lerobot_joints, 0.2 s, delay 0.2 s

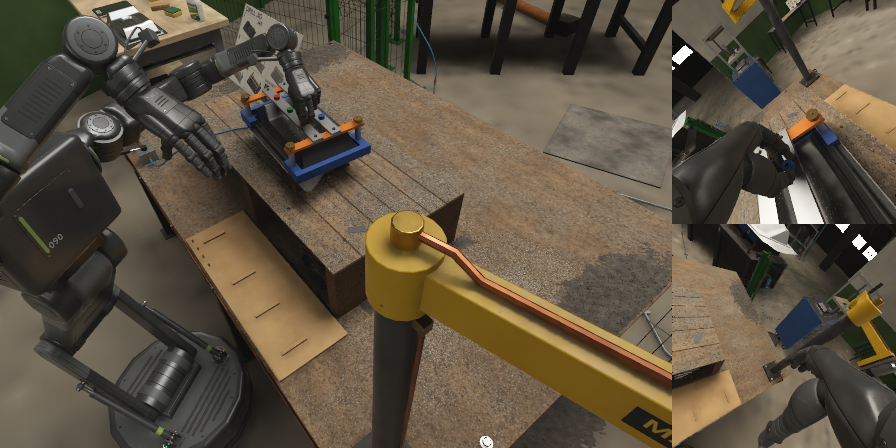R joints 130 3 -80 72 -90 101 -111, 431 71 639, 0 0 -100, 100 0 0, 96, tips 15 -12 123, 21 106 124, 4 106 125, -13 107 122, -28 104 102. L joints 59 84 -36 70 111 -88 -50, 401 568 405, 2 -5 -100, -78 63 -4, 9, tips 15 -35 124, 24 -60 125, 5 -58 125, -10 -43 56, -22 -41 51. Torso joints 380. Base. Camera 885 -399 1090, -27 63 -73, 94 33 -5
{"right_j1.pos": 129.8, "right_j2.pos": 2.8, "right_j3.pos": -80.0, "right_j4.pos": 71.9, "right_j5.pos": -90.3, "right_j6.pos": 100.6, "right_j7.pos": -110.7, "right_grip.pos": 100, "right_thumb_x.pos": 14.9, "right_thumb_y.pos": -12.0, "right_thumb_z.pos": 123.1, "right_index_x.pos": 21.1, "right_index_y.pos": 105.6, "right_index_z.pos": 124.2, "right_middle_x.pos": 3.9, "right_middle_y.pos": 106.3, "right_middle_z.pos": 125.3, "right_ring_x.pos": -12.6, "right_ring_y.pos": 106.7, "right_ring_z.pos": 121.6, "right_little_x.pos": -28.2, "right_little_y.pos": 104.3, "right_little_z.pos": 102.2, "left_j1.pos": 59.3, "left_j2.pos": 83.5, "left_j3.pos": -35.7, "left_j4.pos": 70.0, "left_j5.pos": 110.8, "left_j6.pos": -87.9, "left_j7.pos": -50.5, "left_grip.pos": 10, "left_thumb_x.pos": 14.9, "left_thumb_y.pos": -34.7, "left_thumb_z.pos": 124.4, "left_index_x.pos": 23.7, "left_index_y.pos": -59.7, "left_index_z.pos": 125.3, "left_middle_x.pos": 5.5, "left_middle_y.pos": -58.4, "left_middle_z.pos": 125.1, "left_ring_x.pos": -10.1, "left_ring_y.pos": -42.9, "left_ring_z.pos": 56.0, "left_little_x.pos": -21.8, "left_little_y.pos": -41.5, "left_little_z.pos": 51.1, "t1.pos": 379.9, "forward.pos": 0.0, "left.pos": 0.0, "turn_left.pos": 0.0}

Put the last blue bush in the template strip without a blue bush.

{"right_j1.pos": 129.8, "right_j2.pos": 2.8, "right_j3.pos": -80.0, "right_j4.pos": 71.9, "right_j5.pos": -90.3, "right_j6.pos": 100.6, "right_j7.pos": -110.7, "right_grip.pos": 100, "right_thumb_x.pos": 14.9, "right_thumb_y.pos": -12.0, "right_thumb_z.pos": 123.1, "right_index_x.pos": 21.1, "right_index_y.pos": 105.6, "right_index_z.pos": 124.3, "right_middle_x.pos": 3.9, "right_middle_y.pos": 106.3, "right_middle_z.pos": 125.3, "right_ring_x.pos": -12.6, "right_ring_y.pos": 106.7, "right_ring_z.pos": 121.6, "right_little_x.pos": -28.2, "right_little_y.pos": 104.3, "right_little_z.pos": 102.2, "left_j1.pos": 58.8, "left_j2.pos": 84.0, "left_j3.pos": -35.8, "left_j4.pos": 70.1, "left_j5.pos": 111.4, "left_j6.pos": -87.6, "left_j7.pos": -50.7, "left_grip.pos": 0, "left_thumb_x.pos": 17.1, "left_thumb_y.pos": -48.8, "left_thumb_z.pos": 120.1, "left_index_x.pos": 22.1, "left_index_y.pos": -51.4, "left_index_z.pos": 122.5, "left_middle_x.pos": 5.5, "left_middle_y.pos": -53.3, "left_middle_z.pos": 123.0, "left_ring_x.pos": -10.2, "left_ring_y.pos": -43.2, "left_ring_z.pos": 55.8, "left_little_x.pos": -21.3, "left_little_y.pos": -41.4, "left_little_z.pos": 51.3, "t1.pos": 379.9, "forward.pos": 0.0, "left.pos": -0.2, "turn_left.pos": 0.0}
